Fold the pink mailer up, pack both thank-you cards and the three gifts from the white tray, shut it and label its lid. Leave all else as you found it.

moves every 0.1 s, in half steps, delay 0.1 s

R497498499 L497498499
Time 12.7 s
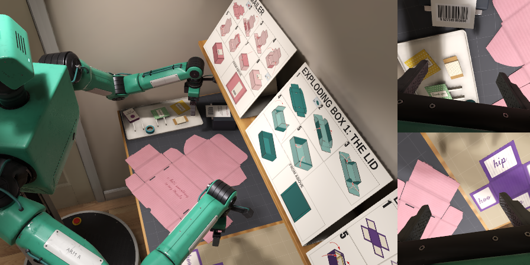C550 R521795393500600500492500400110e459740322 L502803545500600500492500400110e415783550

hold
R496500506504504501500
R491502516511508500500e498506501
R487502528516512503500e497504499
R484500538524518506500e497504499
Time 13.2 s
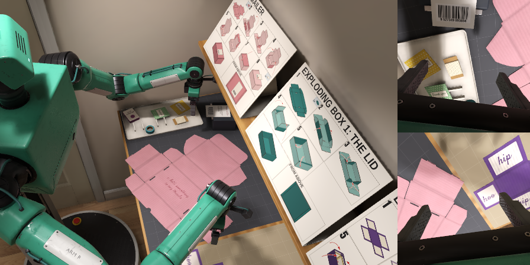C550 R520796396499600506487506401110e458741321 L501803545500600500492500400110e415783550

R480500552531526508500e497506499
R475496562536532513500e492512494
R470488572542538517500e492512494
R469478581547544524500e491512493
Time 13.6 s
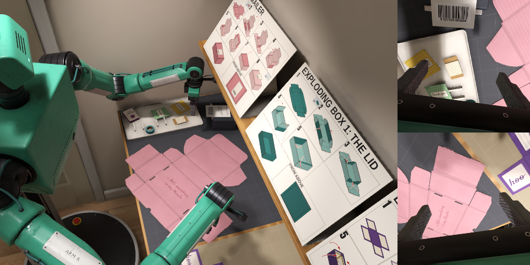C550 R515795409495595531464527411110e457743320 L502803545500600500492500400110e415783550

R469470585551552531500e488514491
R471458587554558538500e488514489
R477442585557562548500e485516488
R484430580561566559500e483520489
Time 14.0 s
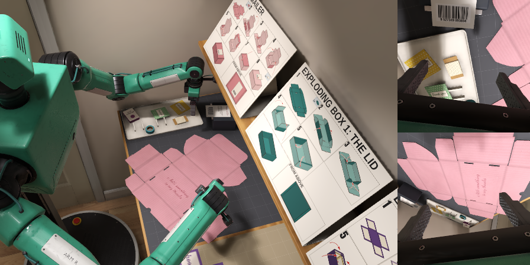C550 R509787427491574567425539447110e455745318 L501803545500600500492500400110e415783550

R493418570563570571500e481522488
R507410555565572581500e480520486
R520406539566572591500e480522486
R535410521567570599500e478524487
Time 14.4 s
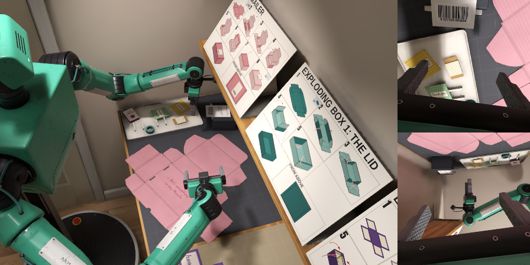C550 R510770439502534594400497504110e451749314 L501803545500600500492500400110e415783550

R549418502569568609500e476524487
R560434485571566617500e477522489
R565456473570562619500
R565480462568560620500
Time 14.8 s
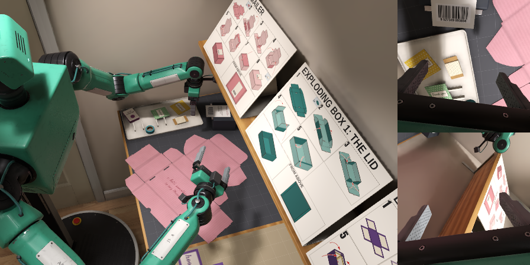C550 R523756438535502594445419522110e447752312 L501803545500600500492500400110e415783550

R559504458568556618500
R552532454565554617500
R536558453563552618500
R519578453558552615500
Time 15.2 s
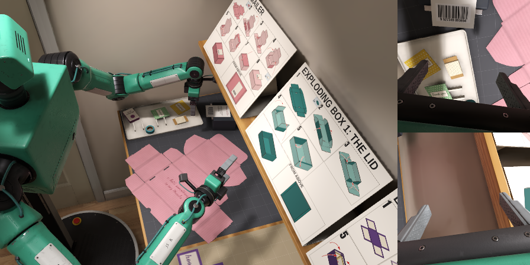C550 R534762429566508574530406483110e444755311 L501803545500600500492500400110e415783550

R499594456554552615500e492514503
R478604461548552610500e494510502
R456608467540552607500e496508501
R437606472532550601500e496508501
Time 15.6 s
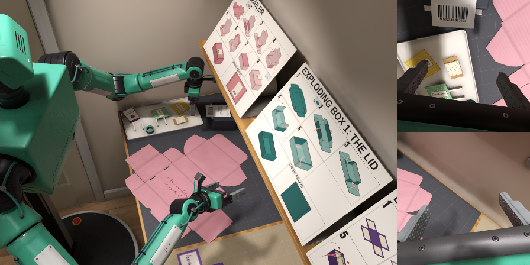C550 R531783421571543556570465438110e442758311 L501803545500600500492500400110e415783550

R421598475526548597500e496506501
R410588479520546591500e496506501
R402576482513542584500e496506501
R397564484509538578500e496506501
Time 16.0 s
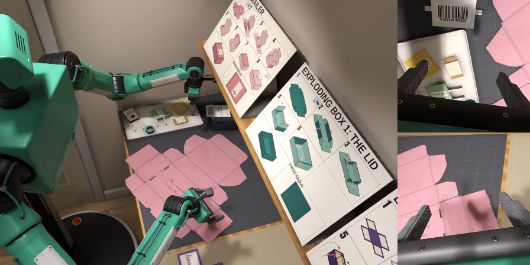C550 R513802417547576545550518416110e440760311 L501803545500600500492500400110e415783550

R399548485503532569500e498504501
R406536487501528561500e498504501
R415526488498524554500e499504503
R424518489495520544500e499502503
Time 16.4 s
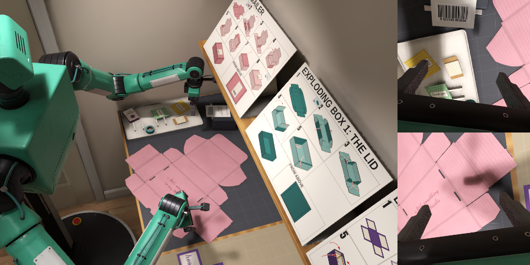C550 R494811414518591539518535408110e439761310 L501803545500600500492500400110e415783550

R437510491494514536500e501502502
R450506492497510529500e501502502
R466504493499508520500
R479500495498504511500
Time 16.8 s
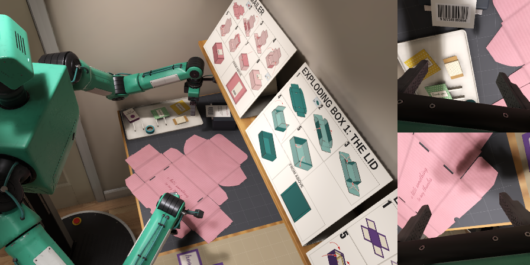C550 R483813412501594535502535406110e439762310 L501803545500600500492500400110e415783550

hold
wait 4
R497498499
hold
R497498497
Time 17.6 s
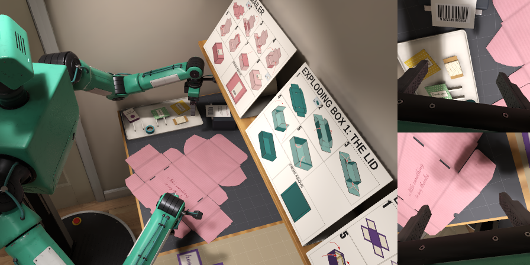C550 R482813412499594534501534406110e439762310 L501803545500600500492500400110e415783550

hold
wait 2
B502494507
B505484518
B508471532
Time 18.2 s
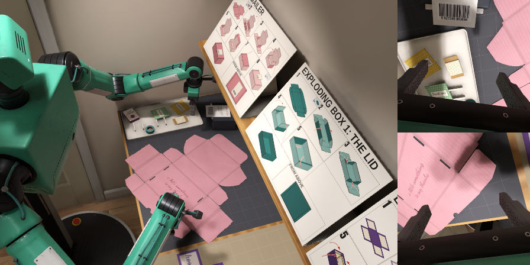C550 R483813413499594534504534406110e442762309 L499804547500600499494499400110e413783549

B512461544
B516451555
L499496496 B519444563
B520439570
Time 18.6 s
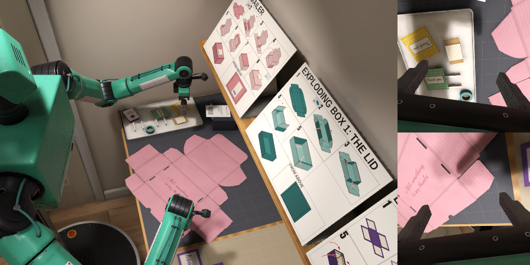C550 R489813410493594534518534408110e464762303 L485803545500600500509500400110e400783535

B521437573
B522436574
B522437572
B520441567
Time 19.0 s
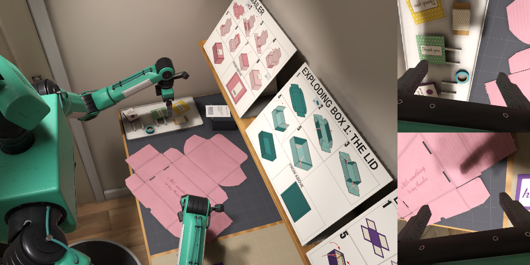C550 R498813411486594531537534413110e497762300 L466803542501600500530500404110e384783514

B517447560
B514456551
B511466540
B507476527
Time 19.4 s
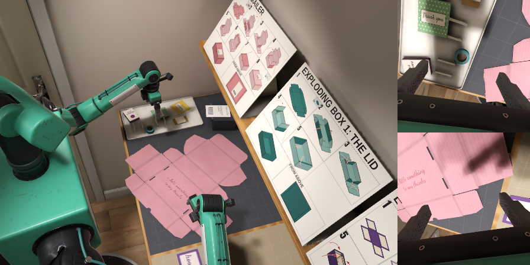C550 R505813411482594529549534420110e520762303 L454803536500600500544500410110e376783496

B504487514
R496498501
hold
hold
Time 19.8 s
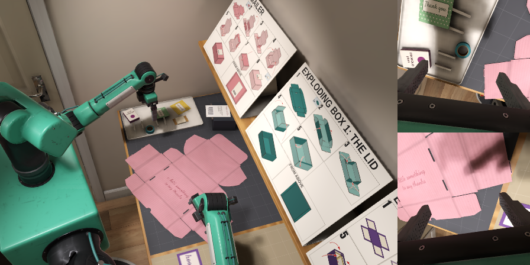C550 R506813412481594528551534421110e524762303 L451803535501600500546500411110e375783493

hold
hold
hold
R499504498e501506502 L499504498e504506501
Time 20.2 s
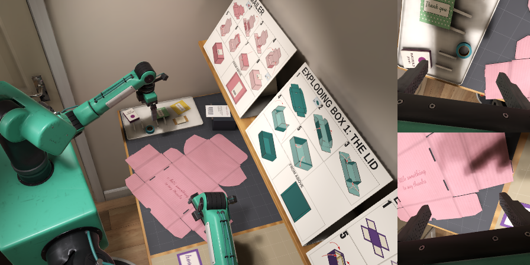C550 R506813412481594528551534421110e524762303 L451803535500600500546500411110e375783494

R497518499e501520502 L497518499e503520501
R497532499e501534502 L497530499e503532501
R499532498e501536502 L499530498e504534501
R501520497e501524502 L501518497e504522501
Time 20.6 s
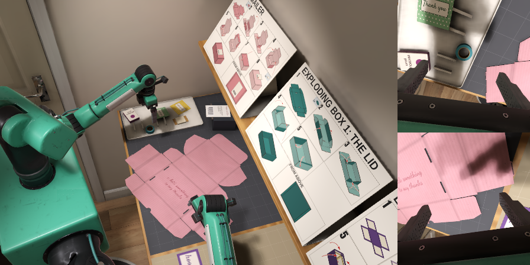C550 R506819412481594528551534421110e524767303 L451809536500600500546500411110e375788494

hold
hold
L497498497
hold
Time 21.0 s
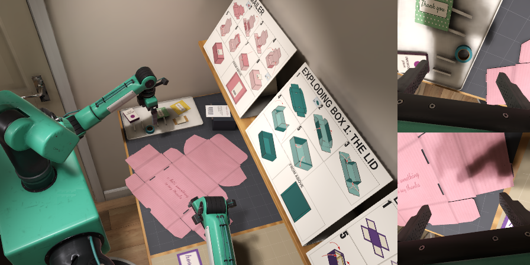C550 R506819412481594528551534421110e524768303 L451810536501600500546500411110e375790494

hold
R510506517500500500473 L502508465500528500482e470482517
R522514539500500500460 L506520434500554500463e443458535
R526518550500500500460 L505528418500568500500e436442546
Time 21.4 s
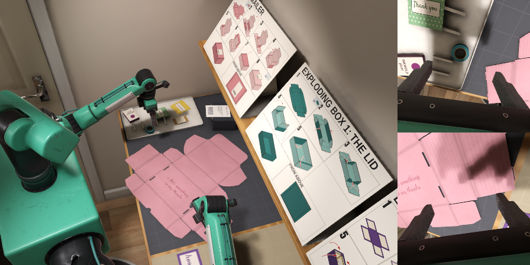C550 R508821416481594528551534421078e524769307 L452812529500600500529500404076e369786497

R528518549500500500460 L505528418500568500479e450440545
R529518547502502499468 L505530413500568500500e470460530
R529518547502502499461 L506528415497568499482
R528518548 L506528415497570499500
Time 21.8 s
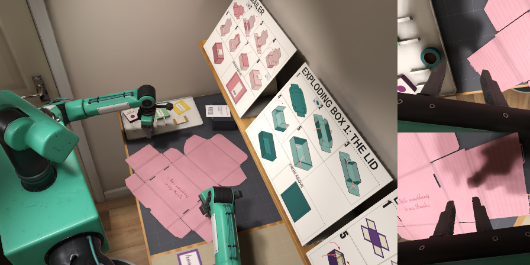C550 R514825427481594529551534421007e523770317 L454818512500600500480500402036e362777503

R525516546 L506528415500570500482
R516510528 L506528415500568500500
L506526415500568500482
L506526415500568500500
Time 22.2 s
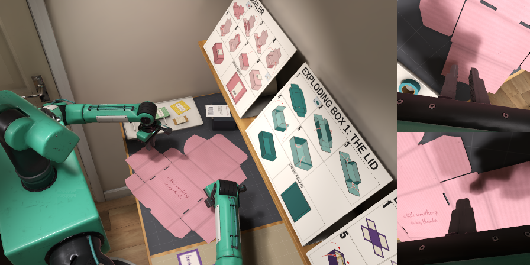C550 R518828434481594529551534421000e523771324 L455825495500600500436500423000e362778503

L506524421500562500500
L503516450498540501500
hold
hold
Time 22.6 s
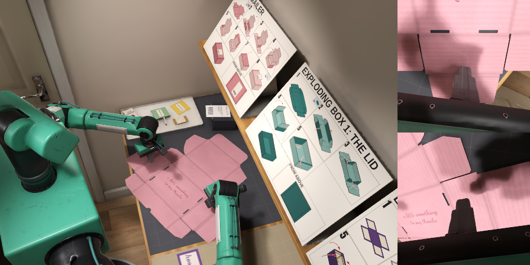C550 R518828433481594529551534421000e523771324 L456828485500600500416500446000e365779502

hold
L499498498
hold
L499496496
L499496496
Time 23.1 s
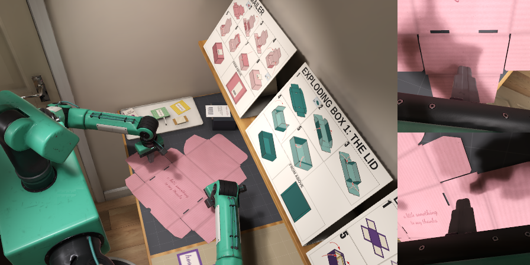C550 R518828434481594529551534421000e523771324 L456828485500600500416500446000e365779502

hold
hold
R497524499 L500526494
R495548498500498500500 L501552491
R495548498 L499550492500498500500
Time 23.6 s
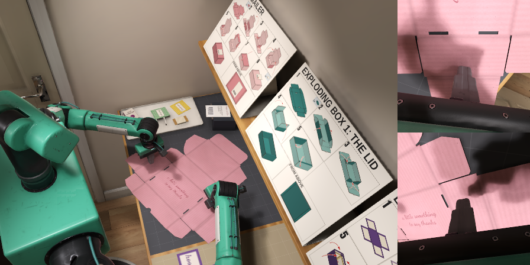C550 R517833434481594529551534421000e521773325 L456834484500600500416499446000e365781501

R499528498 L499530496
R499512498 L499512498
hold
L499510498500500500500
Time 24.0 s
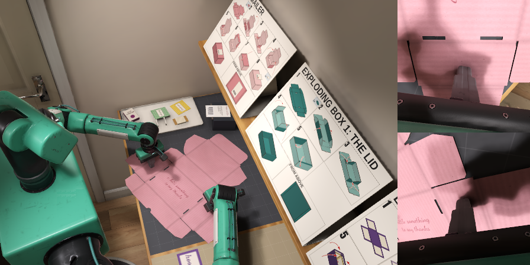C550 R517836434481594529551535422000e520774325 L456836484500600500416500445000e365782500

R499508496
hold
R500510494 L504508501e506510492
R499510490 L512508504
R501510485 L526508512
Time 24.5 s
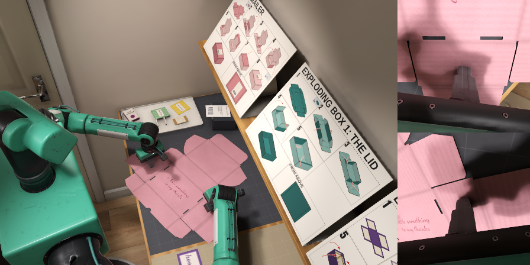C550 R518836433481594529551535422000e520774325 L457836484500600500416500445000e365782499

R501512480 L536508517
R502512476 L541508519
R500512477 L543508519
R499512479 L535508515
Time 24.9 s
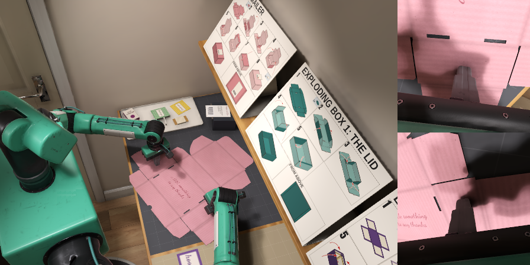C550 R518835430481594530551535422000e521774322 L464836488500600500416500445000e372784499

R498512484 L525508510
hold
R497506491 L504502501
R496480495e510486499 L502474495
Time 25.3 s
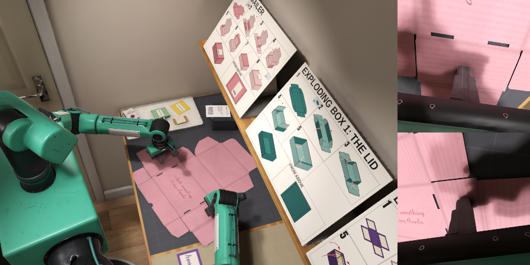C550 R518836429481594530551535422000e521774320 L467836489500600500416500445000e375784499

R492452501 L503444484502500499513
R471446527506500504500 L499444449501500497500
R450464550513500508500 L495470415503500497519
R435484563516500509500 L494494394503500497500
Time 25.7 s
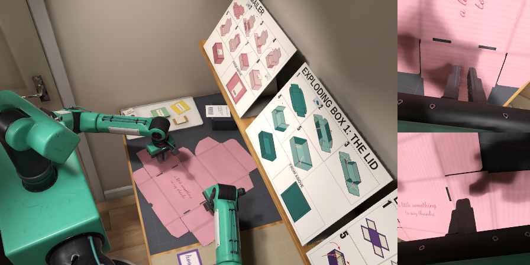C550 R513828434478592533550539423000e522773323 L467828480501600501416501445025e376785499

R434492570516500509500 L497500391501500497512
R434498570517500511500 L498502393501500497500
R439500566516500509500e476520545 L498504393501500497511e525542451
R460498542511500507500 L498504393501500497500e525542446
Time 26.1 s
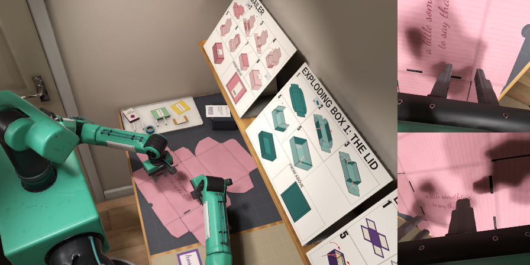C550 R500827449472586543547551428000e516778332 L467828458503600502416504445048e381793490

L498502393501500497512e527540446
L498502393502500495500
L498502399
L498500435
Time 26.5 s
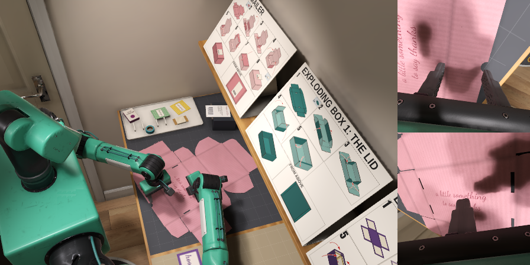C550 R498827451471585544546553429000e516778333 L467829436506600504417507445060e386801479

hold
hold
hold
hold
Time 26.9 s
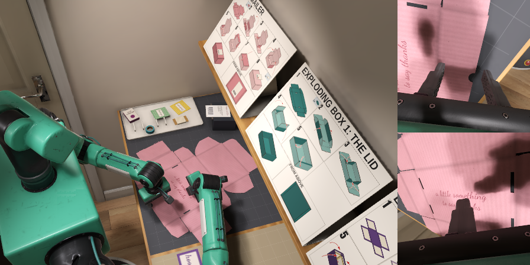C550 R498827451471585544546553429000e516778333 L467829433506600503417507445060e387801477

hold
L497500499
hold
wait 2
R498528501500498500500 L502522499502498499500
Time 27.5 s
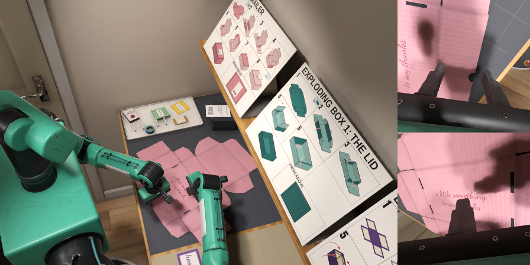C550 R498827451471585544546553429000e516778333 L466829433506600503417507445060e387801477

R496554501500494500500 L504542499502494499500
R494552502 L502540499
R498530501 L501524497
R499522498
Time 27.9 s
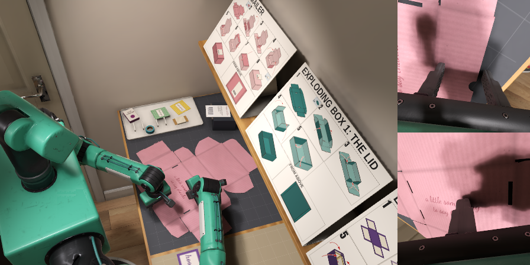C550 R497835452469585544548553430000e513781334 L467836433506600504418507443059e385802476

R499528496 L499504498
hold
R499526496
hold
hold
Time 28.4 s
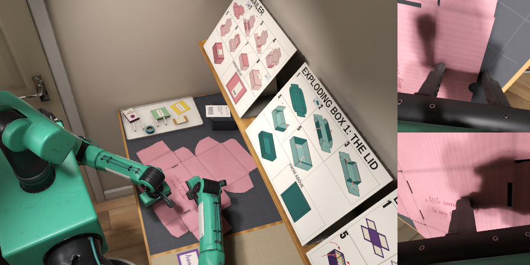C550 R497836452469584545548554431000e512781334 L467836433506600504418507443059e385802476

R501528496 L508504504
R501530496 L513502508
R501532496 L522500513
L522498513
L517498511501500497500
